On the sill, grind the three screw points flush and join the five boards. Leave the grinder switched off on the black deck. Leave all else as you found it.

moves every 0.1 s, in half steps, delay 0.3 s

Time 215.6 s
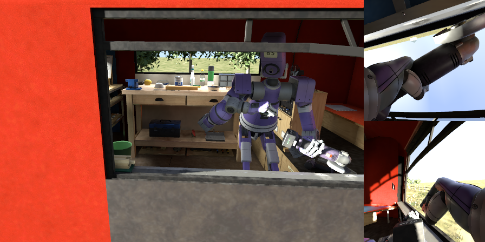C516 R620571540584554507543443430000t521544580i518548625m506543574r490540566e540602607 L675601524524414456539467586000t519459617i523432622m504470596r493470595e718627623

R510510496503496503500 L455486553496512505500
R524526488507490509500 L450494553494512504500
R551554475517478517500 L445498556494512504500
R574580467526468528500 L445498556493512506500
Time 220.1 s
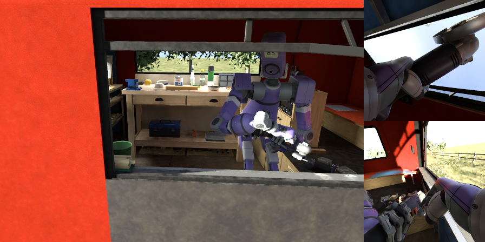C516 R643605542544574552584487447000t521544580i518548625m506543574r490540566e558600583 L645600561519408465561483578000t519459617i523432622m504470595r493470595e712629633

B499495552
B500495558
B500495565
B499494570
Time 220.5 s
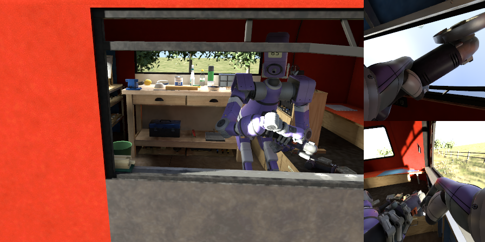C516 R654605543537574556589488457000t521544580i518548625m506543574r490540566e565600574 L654600561523408467552483584000t519459617i523432622m504470595r493470595e713629641

B499494573
B499494577
B499494579
B499493582
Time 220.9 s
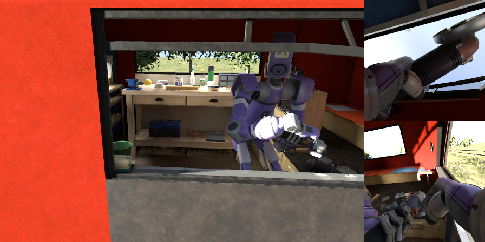C516 R673605547526574562596488474000t521544580i518548625m506543574r490540566e579600560 L669600565529408472535483592000t519459617i523432622m504470595r493470595e711629654

B500493584
B500493582
B499493582
B499493581
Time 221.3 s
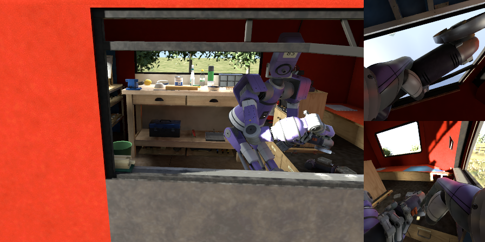C516 R694605557510574567599488498000t521544580i518548625m506543574r490540566e600600548 L686600574535408480512483598000t519459617i523432622m504470595r493470595e706629670

L500488500 B499493581
B499494579
L503488499501500503500 B500494573
L502488501 B500494568
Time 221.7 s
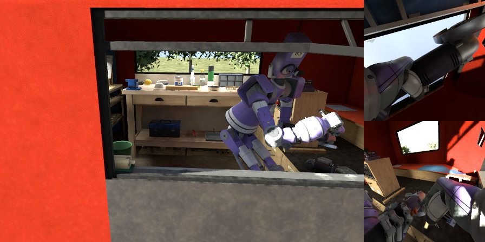C516 R712605572494574567597488522000t521544580i518548625m506543574r490540566e624600540 L701600586538408489488483598000t519459617i523432622m504470595r493470595e697629685

B499495565
B499495558
B499496551
B500496545
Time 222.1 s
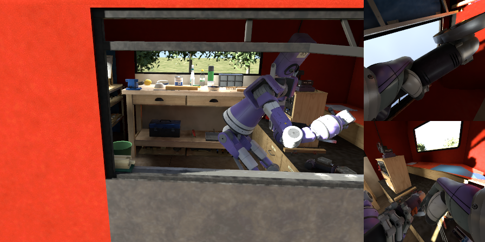C516 R726605590479574564589488543000t521544580i518548625m506543574r490540566e647600538 L712600601539408498466483592000t519459617i523432622m504470595r493470595e686629696

B500497538
B500498530
B499498522
B500499514
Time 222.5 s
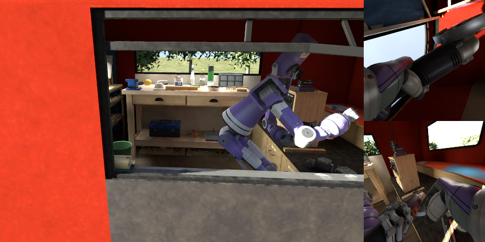C516 R733605604469574560581488557000t521544580i518548625m506543574r490540566e663600540 L717600612539408504452483586000t519459617i523432622m504470595r493470595e676629702

B500499506
hold
hold
hold
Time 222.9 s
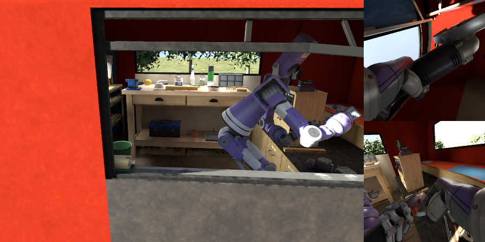C516 R735605610465574558577488563000t521544580i518548625m506543574r490540566e670600542 L719600618539408507446483582000t519459617i523432622m504470595r493470595e672629705

hold
R499486493504504495500
R498470484508508490500
R496450473515516484500
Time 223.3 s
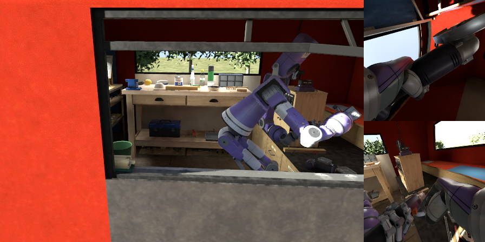C516 R735605610465574558577488563000t521544580i518548625m506543574r490540566e670600542 L719600618539408507446483582000t519459617i523432622m504470595r493470595e672629704

R493432463521522480500
R490422455524526477500
R486422454523526475500
R480424447521526474500
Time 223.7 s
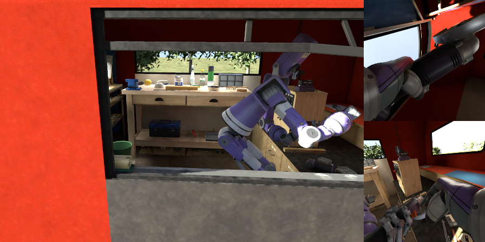C516 R736599607474572564580479557000t521544580i518548625m506543574r490540566e666601540 L719600618539408507446483582000t519459617i523432622m504470595r493470595e672629704

R477432445518524477500 L500488500
R479454446512526481500 L499490493504500500500
R482482449508526486500 L496492483514498493500
R489522452502526494500 L491494464528498483500
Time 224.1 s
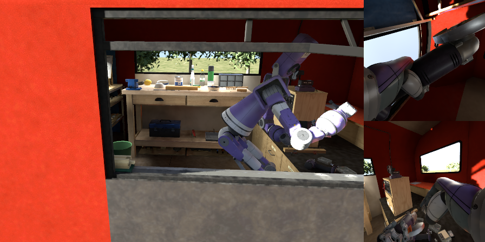C516 R734582597500563578583456535000t521544580i518548625m506543574r490540566e653602535 L719600618539408507446483582000t519459617i523432622m504470595r493470595e672629705

R499554454497526501500 L486496449540498475500
R503572456496526505500 L485498442544498470500
R502582458493528508500 L483500439548496467500
R498586458492528510500 L485502442549496468500
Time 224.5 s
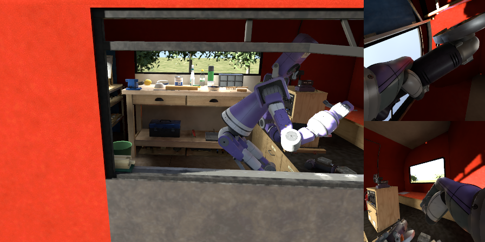C516 R731578586522557579583446517000t521544580i518548625m506543574r490540566e639603533 L717601613532405496443478579000t519459617i523432622m504470595r493470595e673629704

R493584458490526509500 L487510447549496468500
R488584461487524510500 L492518451550496466500
R483582463485522509500 L495524453550494466500
R476582462485520509500 L496530455550494466500
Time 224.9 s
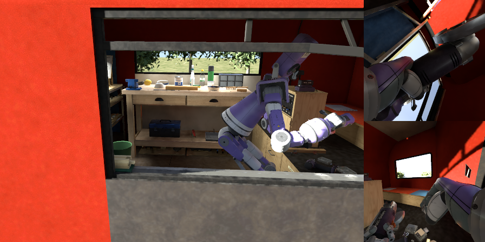C516 R732595577534562571587451502000t521544580i518548625m506543574r490540566e627605535 L713603599510407465435467568000t519459617i523432622m504470595r493470595e676629703

R470580462483518510500 L498534458550494466500
R465580464481518510500 L502538464553494465500
R460576465481516510500 L504540469553494465500
R456576465480514511500 L510546476553494465500
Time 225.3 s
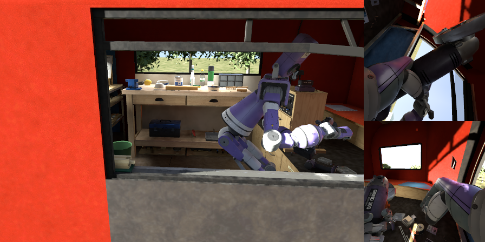C516 R729613567540570559590456491000t521544580i518548625m506543574r490540566e616604537 L711611588490424435424464554000t519459617i523432622m504470595r493470595e678630702

R451574465478514511500 L514548482555494466500
R445572469478512511500 L518554488557494467500
R442566472478510511500 L518554492554494468500
R440562473476508512500 L522556498554494468500
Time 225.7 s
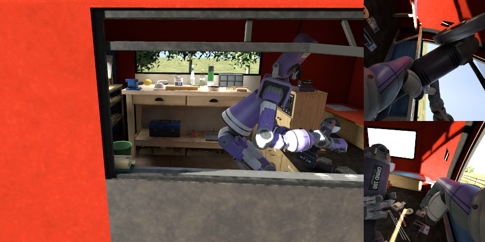C516 R721630559541580543591461486000t521544580i518548625m506543574r490540566e605603540 L711623581478455413413468538000t518459617i523432622m504470595r493470595e676630700

R437560475476506512500 L526556504556496469500
R437558475476504512500 L529556514560496470500e486502488
R442552479478502511500 L530552521560496470500e488502487
R451542482482502508500 L536554529560496470500e491502485
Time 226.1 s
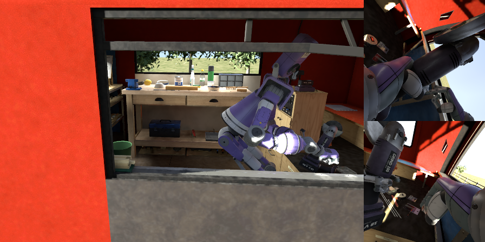C516 R709645552537589526593466485000t521544580i518548625m506543574r490540566e595601545 L716638579476494403405478524000t518459617i523432622m504470595r493470595e672631698

R462530487487502506500 L537552532559496472500e497502486
R475520492491502505500 L538548539560496475500e501502487
R486510497 L540544546562496475500e505502487
L538540556563496478500e516502493
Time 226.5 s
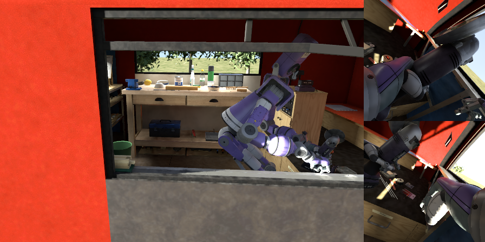C516 R697657546531594511595471488000t521544580i518548625m506543574r490540566e588599550 L723654583482535408402491516000t518459617i523432622m504470595r493470595e671631696

R498500499 L535536562561496482500e526500500
R500500500 L539532570563496482500e530498501
L538528571562496484500e527498498
L534522565555496488500e524500494
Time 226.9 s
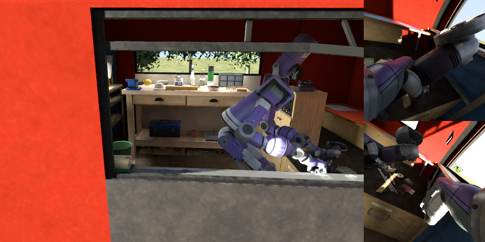C516 R693660545529596507595472488000t521544580i518548625m506543574r490540566e586599552 L731667593493571430401502511000t518459617i523432622m504470596r493470595e672631695

L527518556548496489500e520500493
L520508541536498491500e516500492
L511500526524500494500e511500494
L504492510513500499500e507500494
